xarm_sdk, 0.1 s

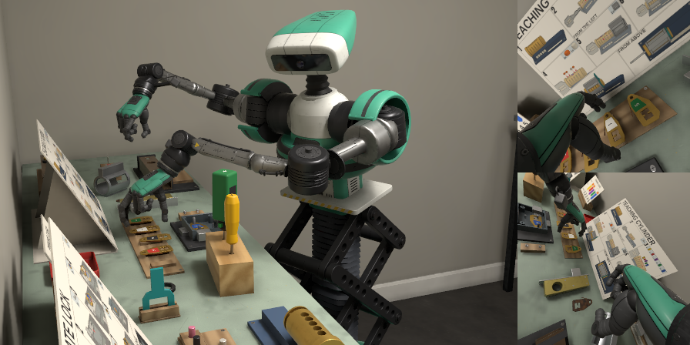R 365 -443 180, 1 -1 -100, 95 32 1, 30, tips 16 16 107, 16 78 108, 6 44 74, -10 41 66, -22 39 59. L 543 -174 45, 2 -2 -100, -89 45 -3, 82, tips 15 2 124, 24 -95 125, 6 -95 125, -10 -40 66, -22 -39 60. Base. Camera 1436 1102 577, -69 -67 -26, -69 72 -1
right.set_servo_cartesian([365.3, -442.8, 179.9, 179.6, 0.5, 108.9])
right.set_gripper_position(262)
right.move_thumb(16.0, 16.2, 106.8)
right.move_index(15.9, 78.0, 107.7)
right.move_middle(6.3, 43.6, 73.9)
right.move_ring(-9.8, 40.6, 65.8)
right.move_little(-21.6, 38.6, 59.2)
left.set_servo_cartesian([543.2, -174.4, 45.4, -178.2, -0.4, -117.0])
left.set_gripper_position(724)
left.move_thumb(15.3, 1.8, 124.5)
left.move_index(23.5, -94.9, 125.4)
left.move_middle(6.4, -95.0, 125.1)
left.move_ring(-10.2, -40.1, 65.9)
left.move_little(-21.7, -38.8, 59.5)
base.move(0.0, 0.0, 0.0)

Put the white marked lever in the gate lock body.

right.set_gripper_position(261)
right.move_thumb(15.9, 15.9, 106.5)
right.move_index(16.1, 78.3, 107.9)
right.move_middle(6.3, 43.8, 73.6)
right.move_ring(-9.9, 40.4, 65.3)
right.move_little(-21.1, 38.8, 58.6)
left.set_servo_cartesian([543.1, -173.6, 40.6, -178.2, -0.4, -117.3])
left.move_thumb(15.4, 1.6, 124.5)
left.move_middle(5.9, -95.5, 125.2)
left.move_ring(-10.3, -40.1, 65.4)
left.move_little(-21.2, -39.3, 59.1)
base.move(-0.1, 0.1, 0.0)
